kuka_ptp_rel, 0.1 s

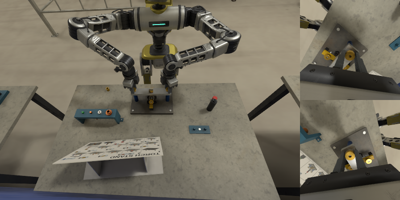R joints 113 37 -122 109 -78 68 168, 416 -156 144, 0 0 -100, -97 23 0, 28. L joints 94 24 -99 101 -88 83 -167, 415 54 143, 0 0 -100, 89 45 0, 28. Torso joints 467. Base. Camera 915 9 800, -54 -8 -84, -4 100 -7

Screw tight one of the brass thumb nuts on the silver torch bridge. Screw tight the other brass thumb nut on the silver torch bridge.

R: PTP_REL {A1 -0.70, A2 0.47, A3 0.95, A4 0.17, A5 -0.61, A6 0.81, A7 -11.12}
R: GRIP(38.4)
L: PTP_REL {A1 0.02, A2 -0.02, A3 -0.01, A4 -0.01, A5 0.01, A6 0.03, A7 12.39}
L: GRIP(43.4)
